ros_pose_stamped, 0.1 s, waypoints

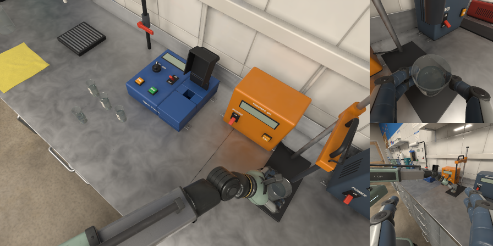R 581 -54 305, -9 98 -19, 100 8 -2, 126, tips 0 -75 146, 12 74 147, -12 74 147. L 756 404 56, 79 0 -62, 0 -100 0, 48, tips 0 33 145, 12 -32 146, -12 -33 146. Camera 442 288 721, 9 48 -87, 99 -10 4
right_pose: {position: {x: 0.5811, y: -0.0537, z: 0.3051}, orientation: {x: -0.526, y: -0.564, z: -0.425, w: 0.474}}
right_gripper: {position: 0.1261}
right_thumb: {thumb_x: 0.0000, thumb_y: -0.0749, thumb_z: 0.1456}
right_index: {index_x: 0.0115, index_y: 0.0736, index_z: 0.1467}
right_middle: {middle_x: -0.0115, middle_y: 0.0736, middle_z: 0.1468}
left_pose: {position: {x: 0.7557, y: 0.4042, z: 0.0563}, orientation: {x: -0.899, y: -0.001, z: -0.437, w: 0.000}}
left_gripper: {position: 0.0483}
left_thumb: {thumb_x: 0.0000, thumb_y: 0.0329, thumb_z: 0.1452}
left_index: {index_x: 0.0115, index_y: -0.0317, index_z: 0.1463}
left_middle: {middle_x: -0.0115, middle_y: -0.0333, middle_z: 0.1465}

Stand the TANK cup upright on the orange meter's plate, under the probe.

right_pose: {position: {x: 0.5802, y: -0.0535, z: 0.3055}, orientation: {x: -0.526, y: -0.564, z: -0.426, w: 0.474}}
left_pose: {position: {x: 0.7595, y: 0.4034, z: 0.0527}, orientation: {x: -0.899, y: -0.001, z: -0.438, w: 0.001}}
left_gripper: {position: 0.0341}
left_thumb: {thumb_x: 0.0000, thumb_y: 0.0222, thumb_z: 0.1425}
left_index: {index_x: 0.0115, index_y: -0.0238, index_z: 0.1445}
left_middle: {middle_x: -0.0115, middle_y: -0.0236, middle_z: 0.1446}
